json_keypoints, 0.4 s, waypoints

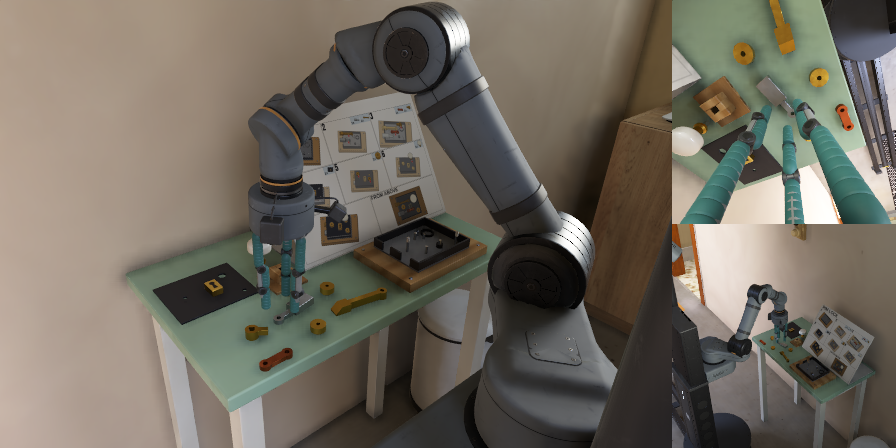R 515 16 38, 3 2 -100, -97 -23 -3, 40. Base. Camera -94 402 558, 68 -56 -47, -63 -78 1
{"arm": {"points": [511.9, 14.1, 158.4, 544.4, 23.3, 39.4, 486.3, 9.7, 37.5]}, "base": [0.0, 0.0, 0.000]}

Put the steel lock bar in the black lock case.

{"arm": {"points": [519.0, 13.2, 133.4, 548.1, 21.4, 13.5, 490.6, 5.3, 13.3]}, "base": [0.1, 0.0, 0.000]}
